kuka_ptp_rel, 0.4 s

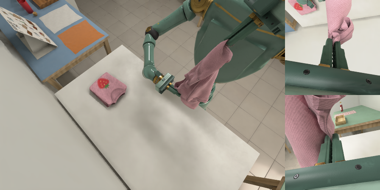R joints 46 39 -57 95 -48 56 -105, 441 -25 289, -5 100 4, 100 5 -2, 3. L joints 144 24 -83 95 -99 105 -165, 391 24 647, 48 -28 -83, 51 86 0, 4. Torso joints 400. Base. Camera 786 67 948, -28 -31 -91, -71 71 -2

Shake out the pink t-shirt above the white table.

R: PTP_REL {A1 2.32, A2 2.59, A3 -0.64, A4 1.39, A5 -1.06, A6 0.24, A7 3.00}
R: GRIP(3.6)
L: PTP_REL {A1 -0.60, A2 1.32, A3 -0.03, A4 0.13, A5 0.23, A6 -0.10, A7 -0.09}
L: GRIP(0.6)
